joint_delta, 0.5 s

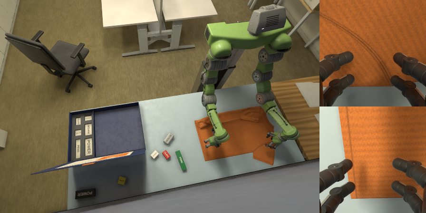R joints 3 4 35 70 126 140 33, 527 -223 85, 0 0 -100, 0 100 0, 53, tips 18 -35 147, 18 35 146, -18 35 147, -18 -35 147. L joints 6 21 24 59 48 -131 9, 589 251 85, 0 0 -100, -84 54 0, 54, tips 19 35 146, 18 -34 147, -18 -35 147, -18 35 147. Torso joints 722. Base. Camera 760 -714 1459, -41 9 -91, 17 98 2

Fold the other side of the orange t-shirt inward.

R501519484492514480513494t500501500i500499500m500499500r500501500 L495501490512480520454490t500496500i500503500m500503500r500496500 B500500500
